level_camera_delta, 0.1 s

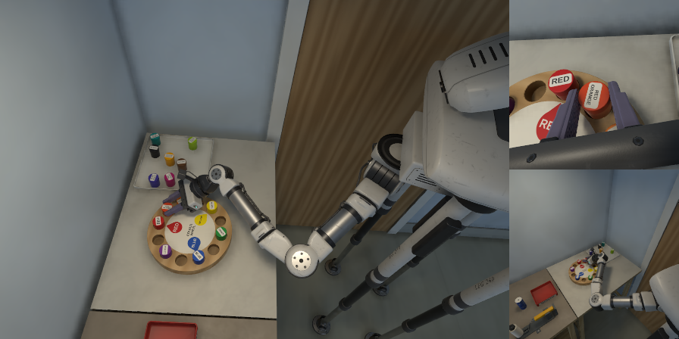R -217 966 553, -79 56 -24, -28 2 96, 35. Base. Camera 1029, 6 80 60, 100 -8 0

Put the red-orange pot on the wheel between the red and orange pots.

R500506500499500500490
